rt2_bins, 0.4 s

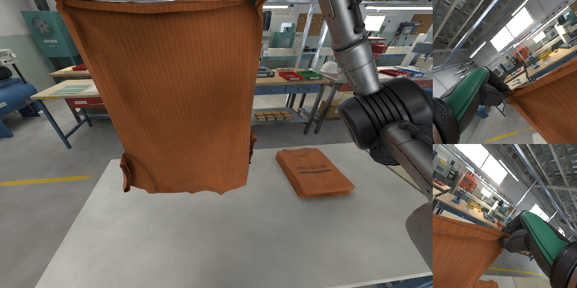R 566 -203 762, 61 -21 -77, 72 -27 64, 0, tips 16 39 124, 22 52 126, 3 48 125, -13 47 121, -27 49 109. L 566 196 763, 64 -1 -76, -76 0 -64, 0, tips 9 -48 121, 23 -50 126, 4 -53 128, -13 -47 122, -28 -49 110. Base. Head -11 36. Camera 86 -17 713, 79 -16 -59, -20 -98 0

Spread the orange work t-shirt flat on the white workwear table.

0 128 128 128 128 128 128 255 128 128 128 128 128 128 128 128 128 128 128 128 128 128 128 128 128 128 128 128 128 254 128 128 128 128 128 128 128 128 128 128 128 128 128 128 128 128 128 128 128 128
